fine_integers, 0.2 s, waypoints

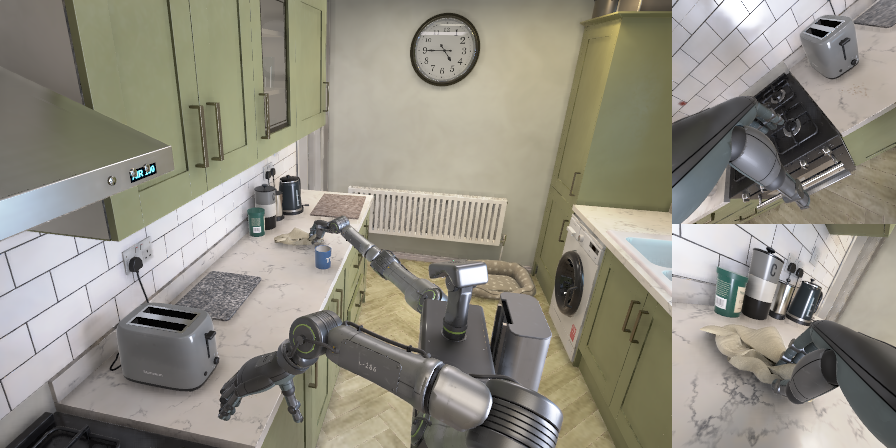R 722 -934 942, 45 -14 -88, 49 -78 38, 13, tips 18 39 149, 25 72 149, 5 67 150, -15 68 145, -33 68 130. L 442 405 1168, 0 0 -100, -100 0 0, 114, tips 18 13 147, 25 -124 148, 5 -124 149, -15 -125 145, -33 -123 122. Camera 172 999 1828, 20 -91 -37, -97 -22 2
72215,-93369,94204,26692,8599,5785,1299,1842,3897,14852,2482,7227,14933,503,6724,14969,-1466,6827,14505,-3291,6801,13044,44161,40466,116802,22208,-22213,-33,11420,1789,1259,14701,2509,-12407,14843,478,-12448,14911,-1493,-12510,14472,-3344,-12295,12239

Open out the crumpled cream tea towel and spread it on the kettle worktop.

72224,-93370,94186,26696,8599,5783,0,1745,4540,14853,2482,6683,14932,503,6130,14968,-1466,6221,14506,-3294,6199,12994,44160,40481,116792,22209,-22213,-12,11420,1789,1258,14701,2509,-12407,14843,478,-12447,14911,-1493,-12509,14472,-3344,-12294,12239
